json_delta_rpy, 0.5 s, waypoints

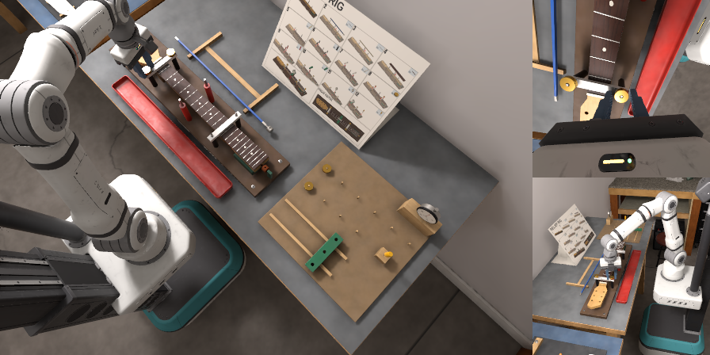R 402 322 91, 0 0 -100, -95 -32 0, 32. Camera 251 -363 891, 20 23 -95, 72 -70 -2

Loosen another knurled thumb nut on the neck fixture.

{"arm": {"position": {"x": 0.0, "y": -0.4, "z": -0.4}, "rotation": {"roll": 0.2, "pitch": -0.2, "yaw": -8.5}, "grip": 0.00}}
